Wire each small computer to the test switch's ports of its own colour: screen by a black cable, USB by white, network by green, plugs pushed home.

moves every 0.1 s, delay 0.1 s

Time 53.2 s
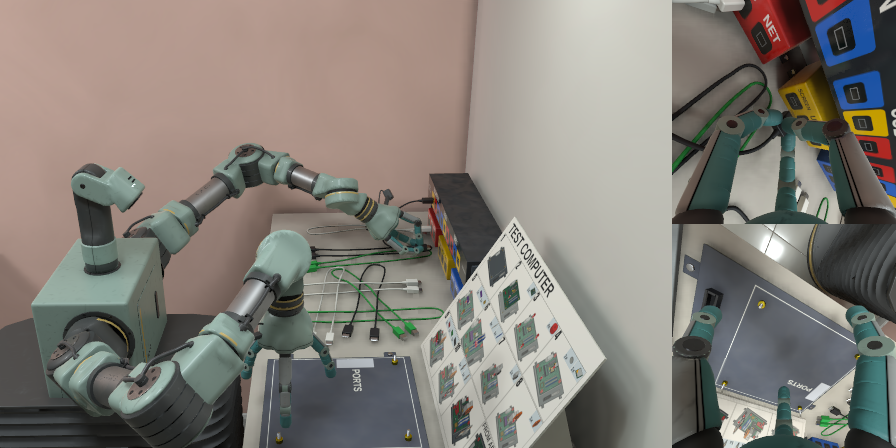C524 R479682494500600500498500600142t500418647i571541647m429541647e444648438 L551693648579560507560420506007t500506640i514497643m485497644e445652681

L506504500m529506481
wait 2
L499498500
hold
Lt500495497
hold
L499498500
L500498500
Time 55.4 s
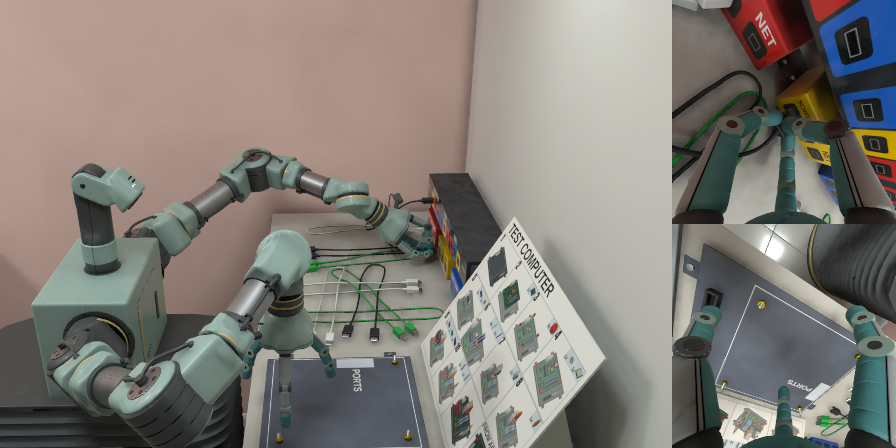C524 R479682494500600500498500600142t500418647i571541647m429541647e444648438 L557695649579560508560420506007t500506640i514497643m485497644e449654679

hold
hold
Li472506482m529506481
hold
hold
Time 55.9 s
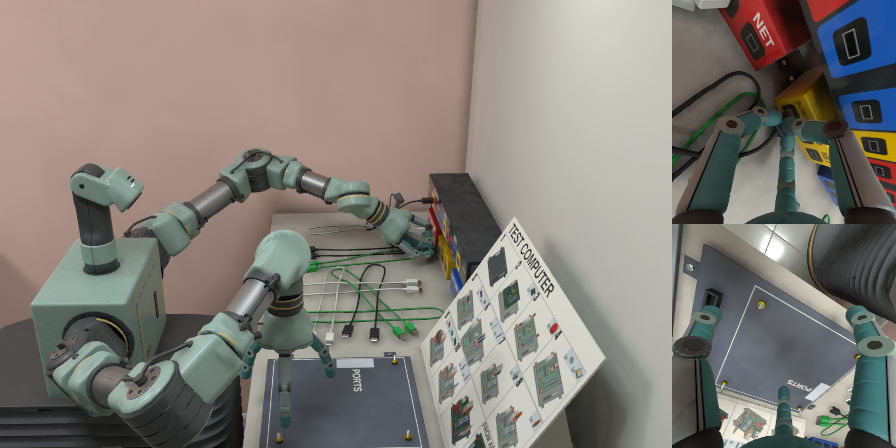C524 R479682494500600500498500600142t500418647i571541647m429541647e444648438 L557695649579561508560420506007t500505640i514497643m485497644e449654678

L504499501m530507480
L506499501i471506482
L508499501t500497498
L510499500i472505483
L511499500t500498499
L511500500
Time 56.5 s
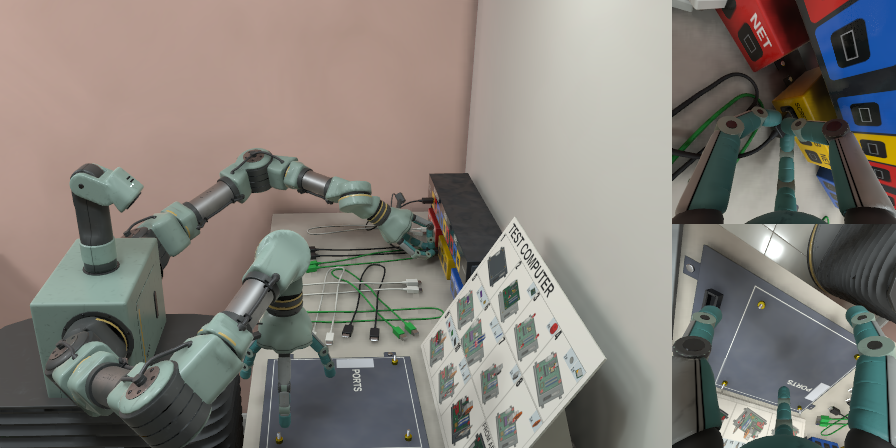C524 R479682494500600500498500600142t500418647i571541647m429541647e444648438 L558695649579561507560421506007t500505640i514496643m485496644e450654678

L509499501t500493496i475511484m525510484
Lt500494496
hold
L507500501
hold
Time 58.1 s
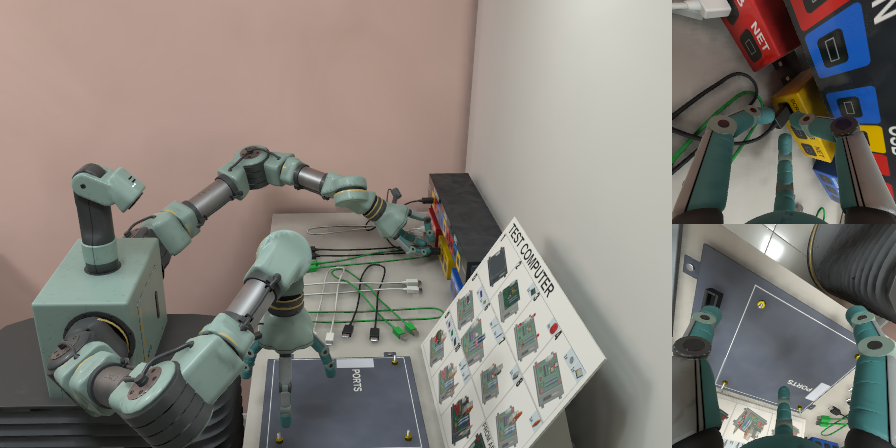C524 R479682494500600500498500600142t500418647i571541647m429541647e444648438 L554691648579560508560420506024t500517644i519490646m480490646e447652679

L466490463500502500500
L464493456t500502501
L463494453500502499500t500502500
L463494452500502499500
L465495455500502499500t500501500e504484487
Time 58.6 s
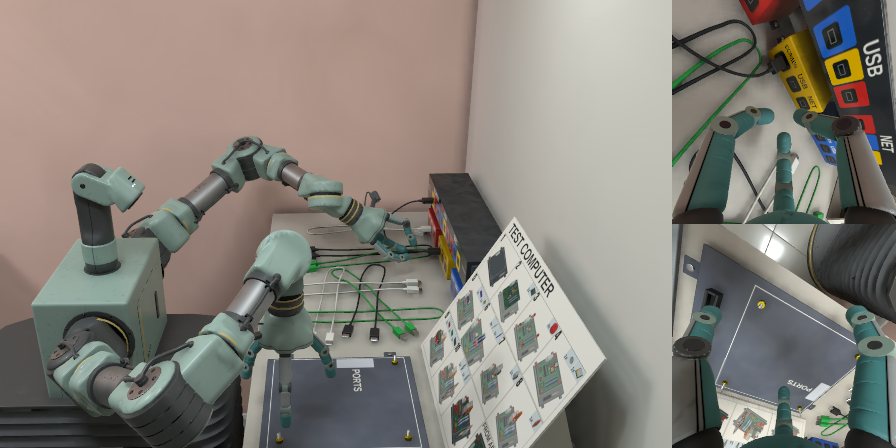C524 R479682494500600500498500600142t500418647i571541647m429541647e444648438 L540688631580560506559420504027t500521646i519489646m482489647e444647679

L469496459500502500500m499500500e506484485
L479501468500502500500e508489486
L490505477
L499508487
L503507495
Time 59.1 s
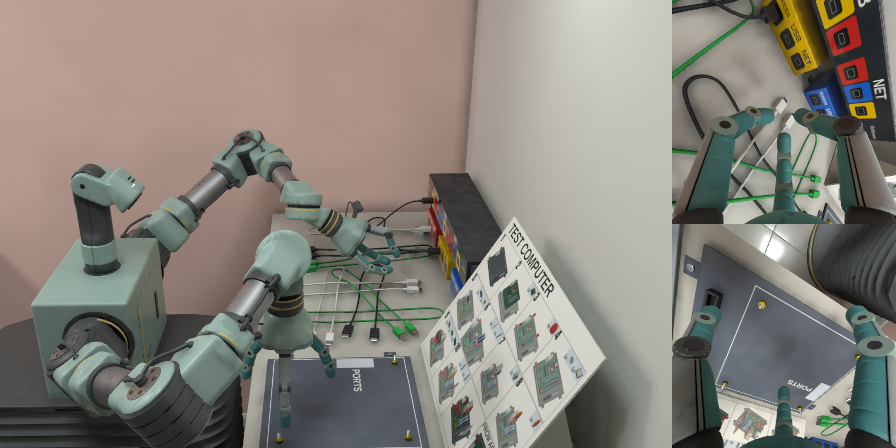C524 R479682494500600500498500600142t500418647i571541647m429541647e444648438 L530688616581559504559419503028t500522646i519489646m481489647e446641674

L503503499
hold
hold
hold
L506501501500499503500
L515503502500498507500
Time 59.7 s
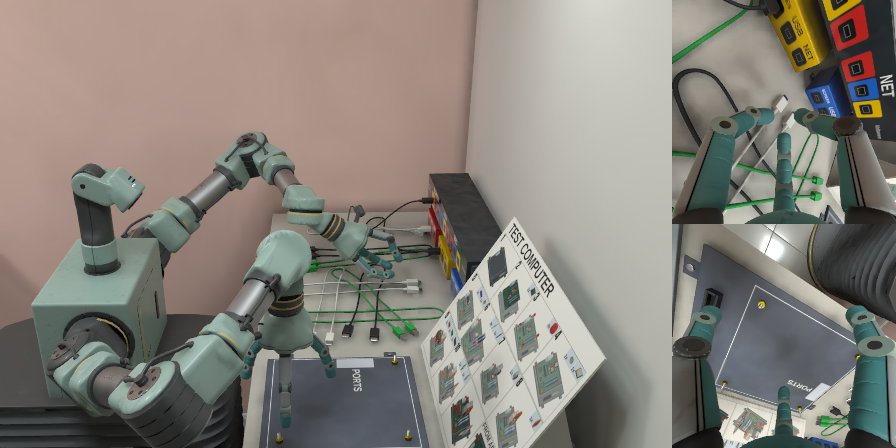C524 R479682494500600500498500600142t500418647i571541647m429541647e444648438 L531690616581559504559419503028t500522646i519489646m481489647e448642673

L525505502499496511500
L529506503499496513500
L526507502499496512500
L519508502499497509500
L511508501499498505500
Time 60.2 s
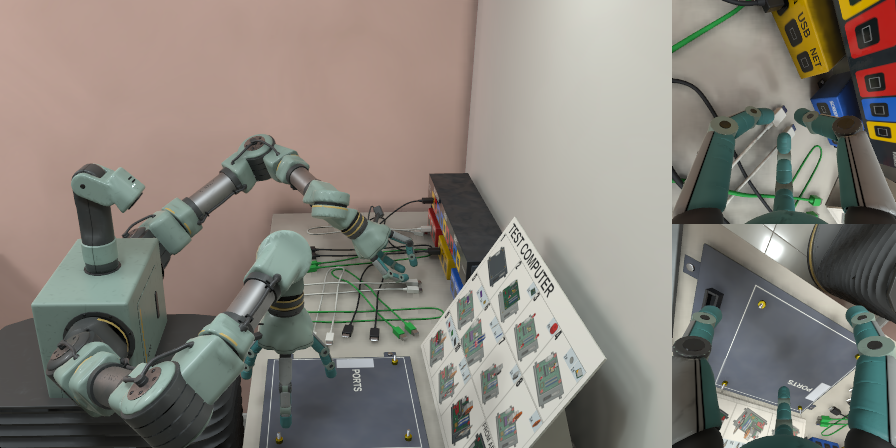C524 R480682494500600500498500600142t500418647i571541647m429541647e444648438 L540693617570571507570429506028t500522646i519489646m481489647e454642666

L505509501
L501506502
L499503504500500499500
L497500506501500497500
L496500508501500495500m500499500
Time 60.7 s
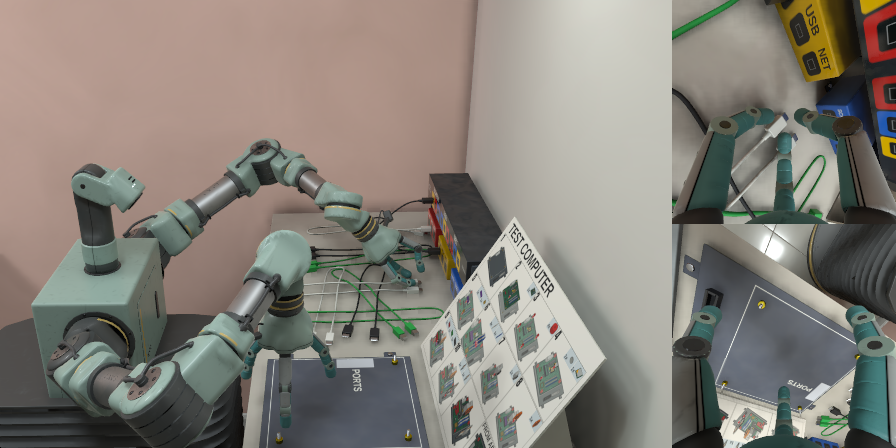C524 R479682494500600500498500600142t500418647i571541647m429541647e444648438 L543696617567574507573432508027t500522646i519489646m481490646e456644664

L495500509501500492500
L495500509501500490500m501498500
L495504505502500488500e496507509
L496509501502500488500t500496500i497502500m500499500e500508505
L497509498501500491500t500497499i496502499m504502499
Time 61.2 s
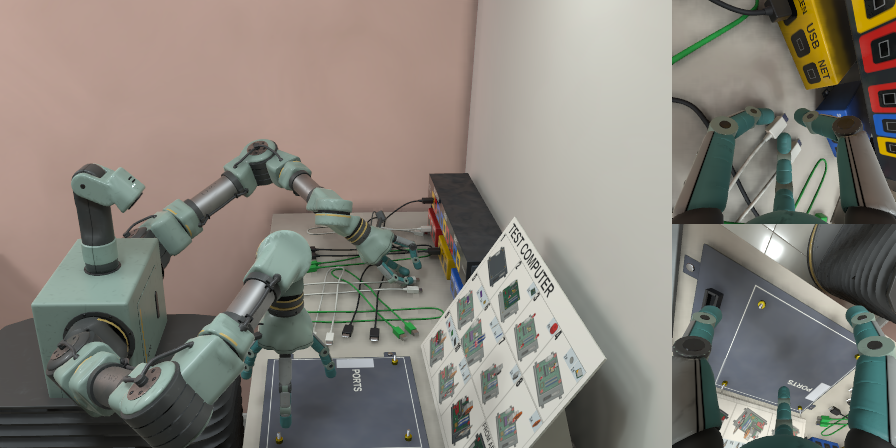C524 R479682494500600500498500600142t500418647i571541647m429541647e444648438 L542697620575565509565424507028t500522646i519489646m481489646e454646669

L499505498t500490495i487507493m514508493
Lt500482491i478512486m523512487
L500501500t500481490i476512484m524512484
Lt500489494i478509486m522509486
Lt500491495i475509484m524509484
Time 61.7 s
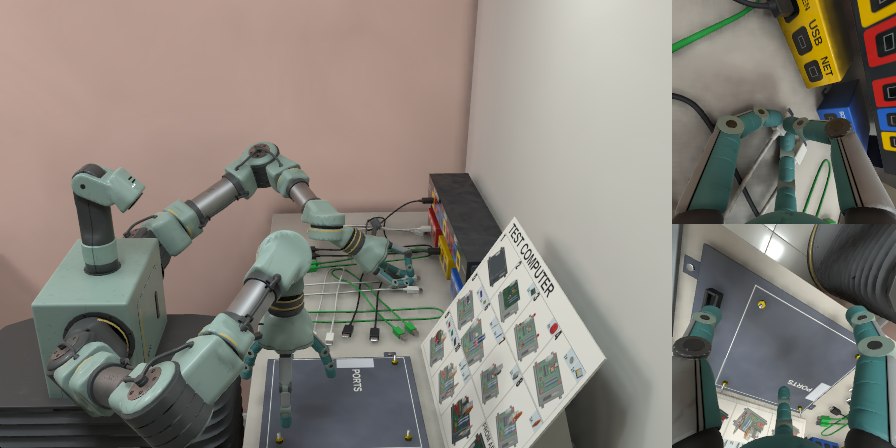C524 R480682494500600500498500600142t500418647i571541647m429541647e444648438 L542699620580559509559419506006t500506640i513498643m487498643e454648670

Lt500491495m525509484
hold
L499496501
L499492501
L499487501
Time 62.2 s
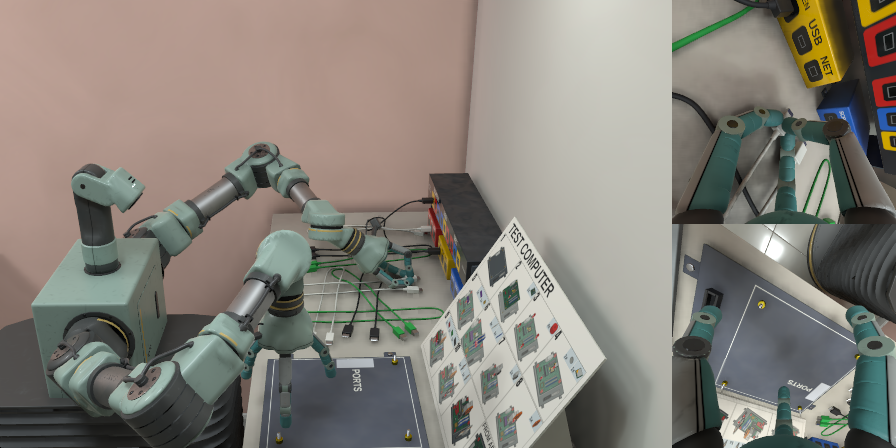C524 R479682494500600500498500600142t500418647i571541647m429541647e444648438 L542699620580559509559419506005t500506640i513498643m487498643e454647670

L499484500
L499481500
L499480500
L499484500
hold
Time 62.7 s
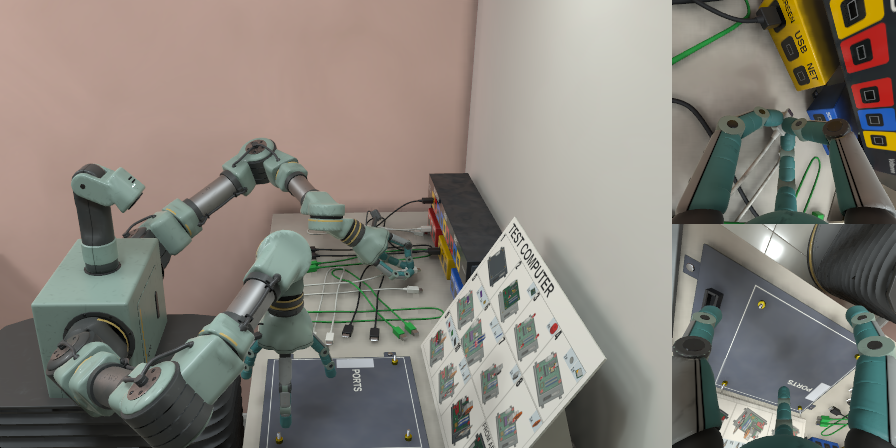C524 R479682494500600500498500600142t500418647i571541647m429541647e444648438 L542693620580559509559419506005t500506640i513498643m487498643e453645670

hold
hold
L503498510500502499500
L507498520500503499500
L511497534499505499500e487514522
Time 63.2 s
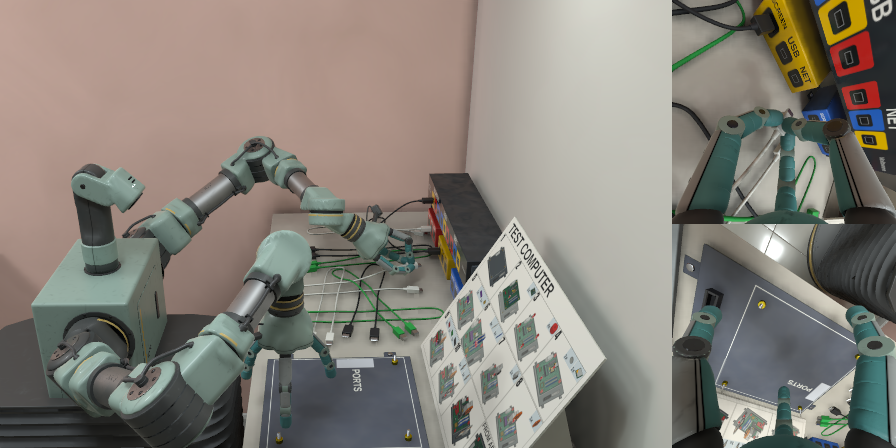C524 R479682494500600500498500600142t500418647i571541647m429541647e444648438 L543691621580559508558419506005t500506640i513498643m487498643e452644670

L514497540499507498500e484515524
L516499540499507498500
L517502533500505498500
L518507521500503499500
L518510511
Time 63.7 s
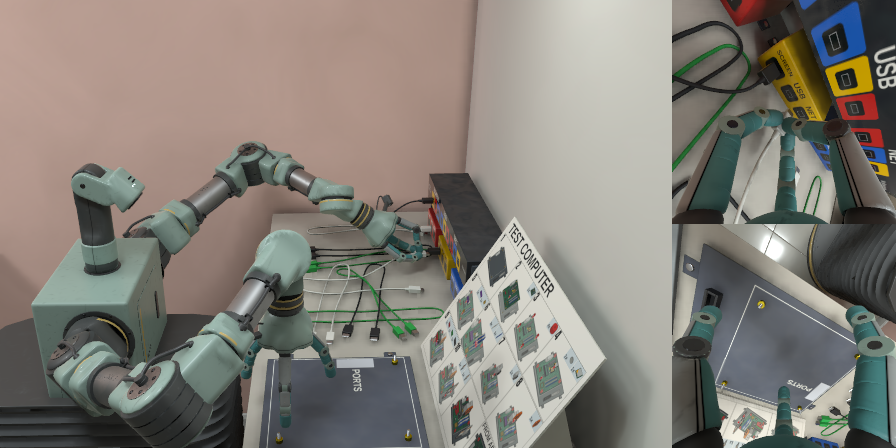C524 R479682494500600500498500600142t500418647i571541647m429541647e444648438 L549691636582557501557418502005t500506640i513498643m487498643e446650679

L515511504
L511508500
L505504500
hold
L499500500
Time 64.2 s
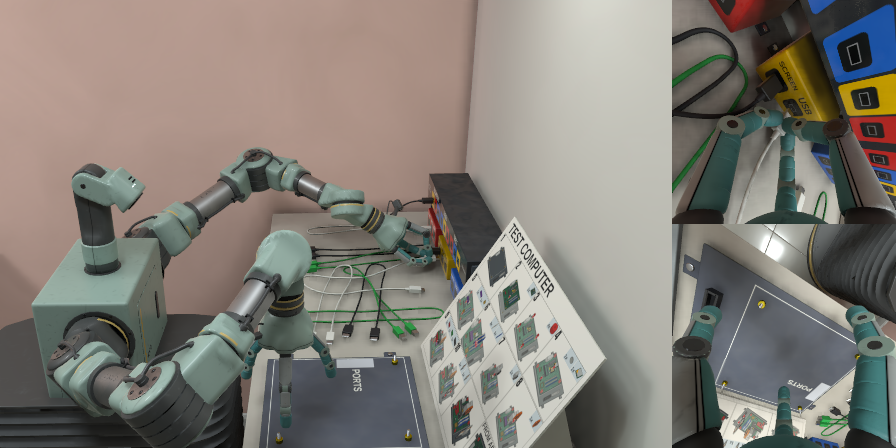C524 R479682494500600500498500600142t500418647i571541647m429541647e444648438 L555695638582557500557418501005t500506640i513498643m487498643e449654678

hold
hold
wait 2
L500498500
L502498500
L503499500
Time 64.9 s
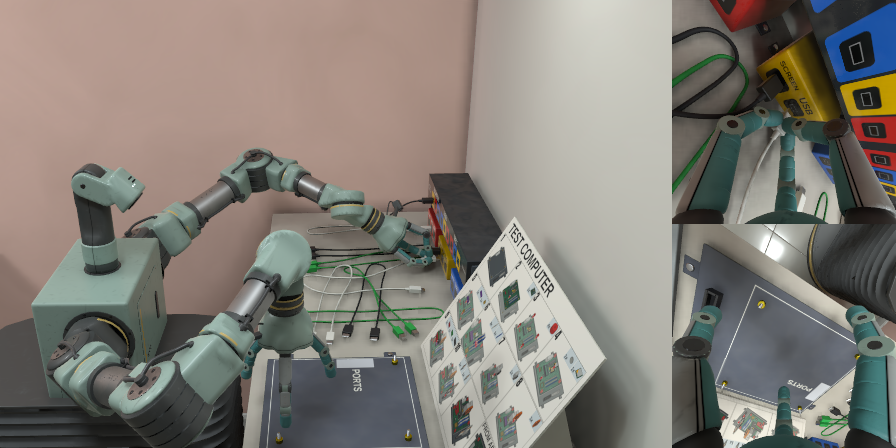C524 R479682494500600500498500600142t500418647i571541647m429541647e444648438 L555696638582557500557418501005t500506640i513498643m487498643e449654678

L504499500
L504499500
L504498500
L503498500t500490495i474509484m526509484
L504498500
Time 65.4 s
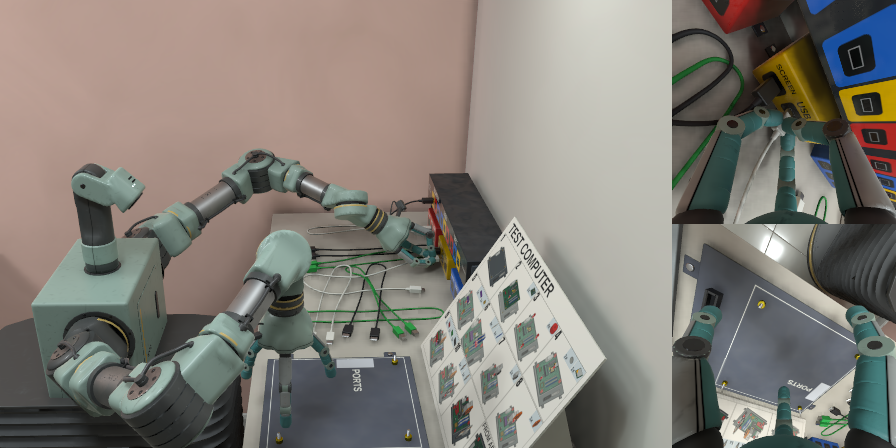C524 R479682494500600500498500600142t500418647i571541647m429541647e444648438 L557696638582557500557418501005t500505640i513498643m487498643e450654677

Lt500490494i474510483m526510483
hold
hold
L499500500
L496500500
L495499500
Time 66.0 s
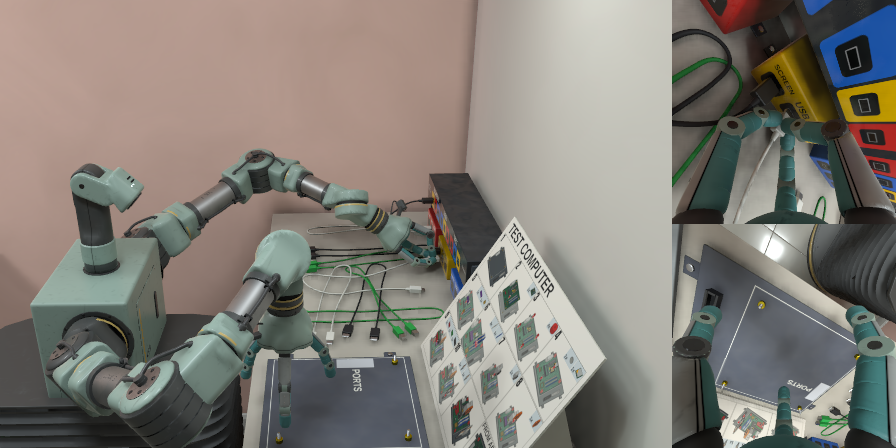C524 R479682494500600500498500600142t500418647i571541647m429541647e444648438 L557695638582557500557418501004t500504640i513497643m487498644e451654677

L496499499
L498498499
L500498499
L502498500i474509483
L502499500
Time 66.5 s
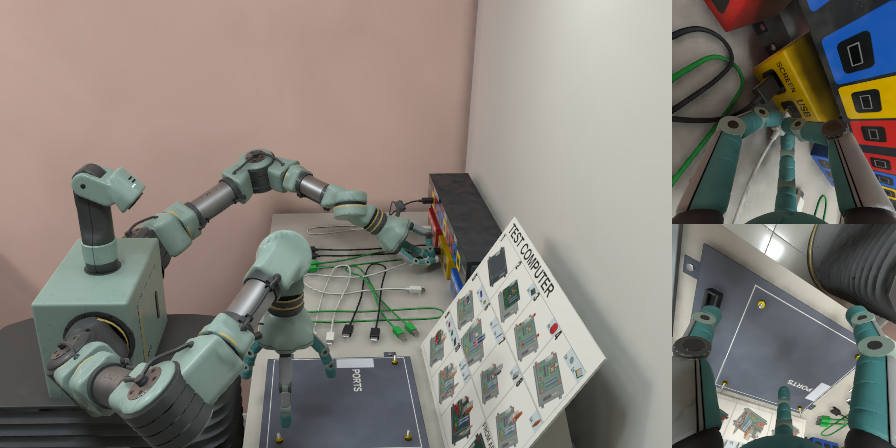C524 R479682494500600500498500600142t500418647i571541647m429541647e444648438 L557696638582557500557418501005t500505640i513498643m487498644e450654677

L502499500
L502499500
L502499500
L503499500
hold
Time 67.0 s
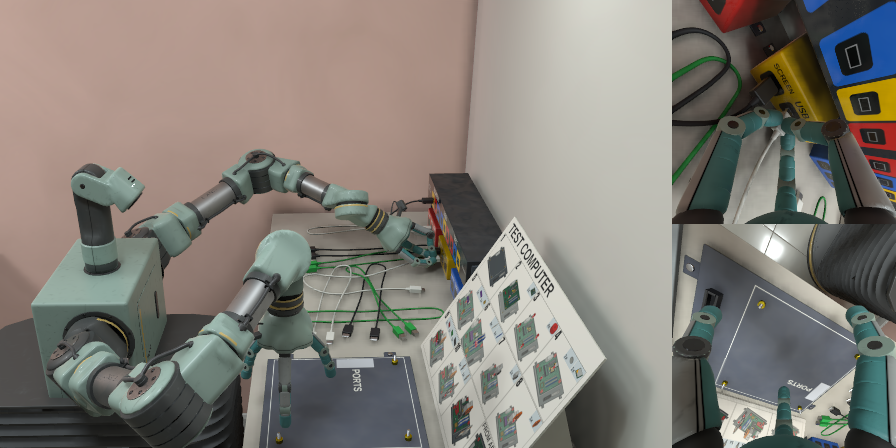C524 R479682494500600500498500600142t500418647i571541647m429541647e444648438 L558695638582557500557418501005t500505640i513497644m487498644e451654677

hold
hold
L503499501
L505499501
L507499501
L508500500
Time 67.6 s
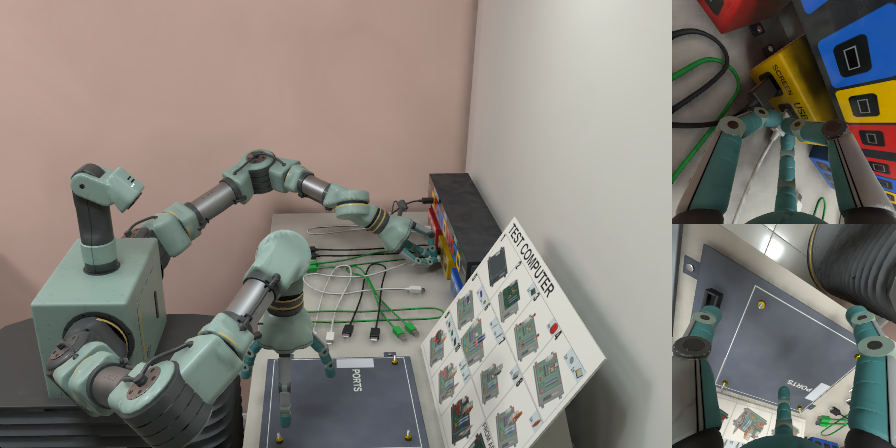C524 R479682494500600500498500600142t500418647i571541647m429541647e444648438 L558695638582557500557418501004t500505640i513497643m487498644e451654676

L509500500
L510500500
L511500501i474511483
L512500501t500492495
L512500501
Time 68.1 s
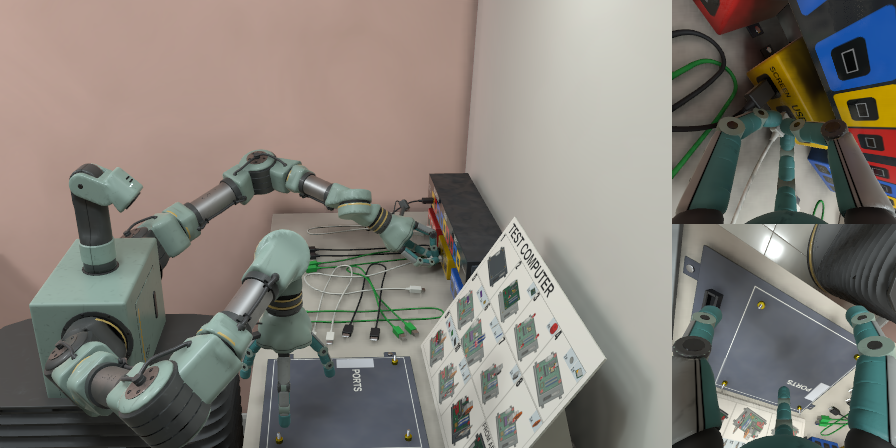C524 R479682494500600500498500600142t500418647i571541647m429541647e444648438 L559695638582558501558418502004t500504640i513496644m487497644e453655675

hold
hold
hold
L513501501
L514501501
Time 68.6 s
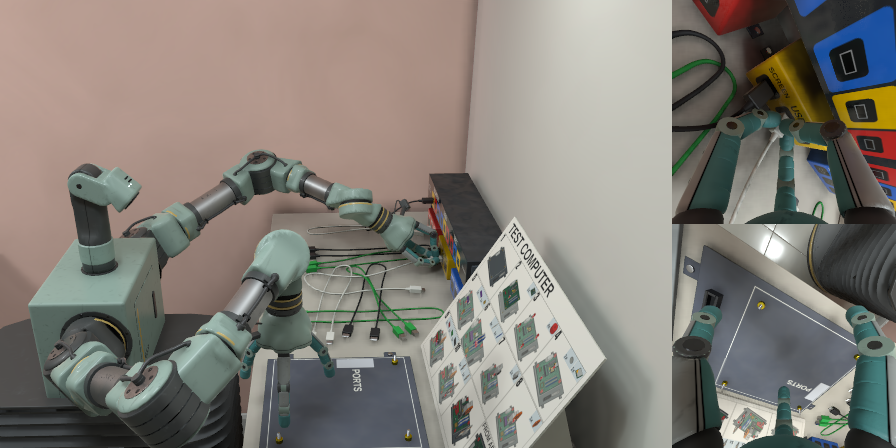C524 R479682494500600500498500600142t500418647i571541647m429541647e445648438 L559695637581558502558419502004t500503639i512495644m487496644e453654674

Li474513482
hold
L514502501
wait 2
L516502502500501499500
L517502502500500499500
